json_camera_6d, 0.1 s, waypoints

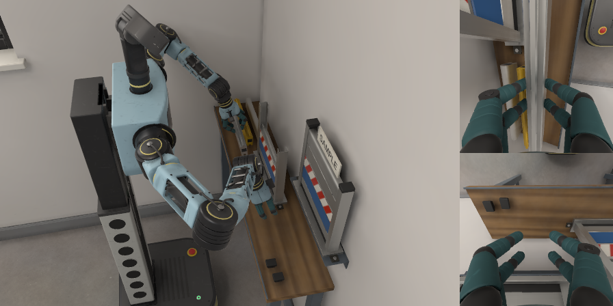R 122 178 1421, 33 63 70, -19 -68 71, 39, tips 19 -28 131, 19 27 131, -19 27 131, -19 -27 131. L 30 -115 1858, 33 64 70, -93 36 11, 19, tips 19 18 129, 19 -17 129, -19 -17 129, -19 18 130. Base. Camera 1309, -1 -72 -69
{"right": {"position": [0.122, 0.178, 1.421], "rotation": [-0.922, 0.372, 0.105, -0.195, -0.681, 0.706], "gripper": 0.039, "thumb": [0.019, -0.028, 0.131], "index": [0.019, 0.027, 0.131], "middle": [-0.019, 0.027, 0.131], "ring": [-0.019, -0.027, 0.131]}, "left": {"position": [0.030, -0.115, 1.858], "rotation": [0.185, 0.681, -0.709, -0.925, 0.364, 0.108], "gripper": 0.019, "thumb": [0.019, 0.018, 0.129], "index": [0.019, -0.017, 0.129], "middle": [-0.019, -0.017, 0.129], "ring": [-0.019, 0.018, 0.130]}, "base": [0.000, 0.000, 0.000]}

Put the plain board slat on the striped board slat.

{"right": {"position": [0.122, 0.179, 1.421], "rotation": [-0.924, 0.367, 0.109, -0.187, -0.681, 0.708], "gripper": 0.039, "thumb": [0.019, -0.027, 0.131], "index": [0.019, 0.027, 0.131], "middle": [-0.019, 0.027, 0.131], "ring": [-0.019, -0.028, 0.131]}, "left": {"position": [0.033, -0.171, 1.796], "rotation": [0.185, 0.685, -0.705, -0.927, 0.360, 0.107], "gripper": 0.005, "thumb": [0.019, -0.006, 0.117], "index": [0.019, 0.019, 0.107], "middle": [-0.019, 0.019, 0.107], "ring": [-0.019, -0.020, 0.106]}, "base": [0.000, 0.000, 0.000]}
